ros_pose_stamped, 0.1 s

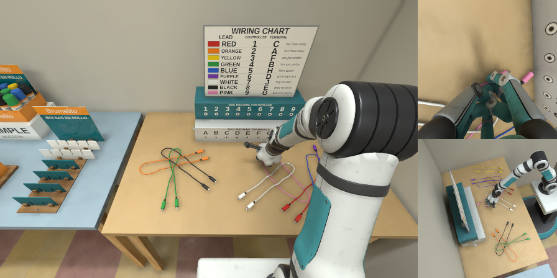R 584 -63 854, 36 0 -93, 28 -95 11, 9, tips 0 23 109, 11 -5 147, 6 10 146, 2 -2 128, 21 10 85. Base. Head 0 45. Camera 23 187 1557, 71 0 -71, 0 -100 0
pose: {position: {x: 0.5845, y: -0.0631, z: 0.8540}, orientation: {x: 0.972, y: 0.151, z: 0.179, w: 0.027}}
gripper: {position: 0.0087}
thumb: {thumb_x: 0.0000, thumb_y: 0.0230, thumb_z: 0.1091}
index: {index_x: 0.0113, index_y: -0.0052, index_z: 0.1469}
middle: {middle_x: 0.0064, middle_y: 0.0097, middle_z: 0.1465}
ring: {ring_x: 0.0016, ring_y: -0.0020, ring_z: 0.1275}
little: {little_x: 0.0208, little_y: 0.0099, little_z: 0.0846}
base: {forward: 0.0000, left: 0.0000, turn_left: 0.000}
head: {pan: 0.001, tilt: 0.785}

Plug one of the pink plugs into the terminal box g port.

pose: {position: {x: 0.5854, y: -0.0635, z: 0.8641}, orientation: {x: 0.972, y: 0.150, z: 0.180, w: 0.027}}
gripper: {position: 0.0168}
thumb: {thumb_x: 0.0000, thumb_y: 0.0282, thumb_z: 0.0998}
index: {index_x: 0.0089, index_y: 0.0014, index_z: 0.1446}
middle: {middle_x: 0.0086, middle_y: 0.0029, middle_z: 0.1441}
ring: {ring_x: 0.0069, ring_y: -0.0093, ring_z: 0.1169}
little: {little_x: 0.0200, little_y: 0.0070, little_z: 0.0925}
base: {forward: 0.0002, left: 0.0001, turn_left: 0.000}
